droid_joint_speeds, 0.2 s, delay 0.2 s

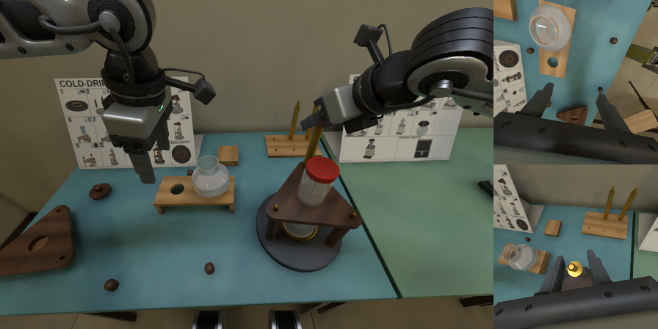R joints 87 58 -72 130 -112 74 49, 454 -145 281, 60 28 -75, 42 -91 0, 38. L joints 111 41 -95 118 -74 100 -14, 358 163 263, 0 17 -98, -100 -1 0, 74. Torso joints 341. Base. Head 0 46. Camera 121 0 495, 69 0 -72, 0 -100 0

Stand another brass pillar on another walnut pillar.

[0.41, -0.13, 0.15, -0.26, 0.49, 0.27, -0.19, 0.65, 0.00, -0.01, 0.00, -0.01, 0.00, 0.00, 0.00, 0.33, 0.000, 0.000, 0.000, 0.00, 0.00, 0.00]
